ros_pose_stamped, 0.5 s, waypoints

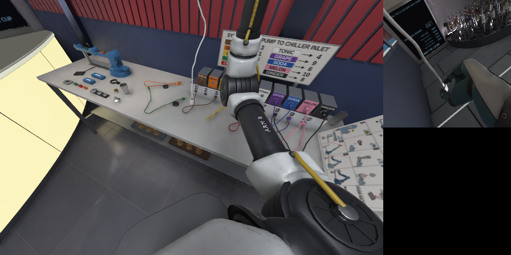R 575 -267 758, 89 -8 46, 9 100 1, 3, tips 16 32 123, 17 57 125, 7 45 62, -10 44 56, -22 42 51. Base. Head -25 48. Camera 79 -37 600, 58 -28 -76, -42 -91 1
pose: {position: {x: 0.5745, y: -0.2673, z: 0.7583}, orientation: {x: 0.026, y: 0.520, z: -0.036, w: 0.853}}
gripper: {position: 0.0034}
thumb: {thumb_x: 0.0163, thumb_y: 0.0324, thumb_z: 0.1234}
index: {index_x: 0.0169, index_y: 0.0569, index_z: 0.1254}
middle: {middle_x: 0.0067, middle_y: 0.0448, middle_z: 0.0625}
ring: {ring_x: -0.0100, ring_y: 0.0436, ring_z: 0.0556}
little: {little_x: -0.0217, little_y: 0.0418, little_z: 0.0508}
base: {forward: 0.0000, left: 0.0000, turn_left: 0.000}
head: {pan: -0.436, tilt: 0.838}

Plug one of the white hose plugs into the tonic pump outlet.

pose: {position: {x: 0.5744, y: -0.2674, z: 0.7584}, orientation: {x: 0.026, y: 0.520, z: -0.036, w: 0.853}}
gripper: {position: 0.0000}
thumb: {thumb_x: 0.0172, thumb_y: 0.0465, thumb_z: 0.1186}
index: {index_x: 0.0182, index_y: 0.0425, index_z: 0.1202}
middle: {middle_x: 0.0067, middle_y: 0.0446, middle_z: 0.0630}
ring: {ring_x: -0.0101, ring_y: 0.0437, ring_z: 0.0553}
little: {little_x: -0.0212, little_y: 0.0418, little_z: 0.0511}
base: {forward: -0.0001, left: -0.0001, turn_left: 0.000}
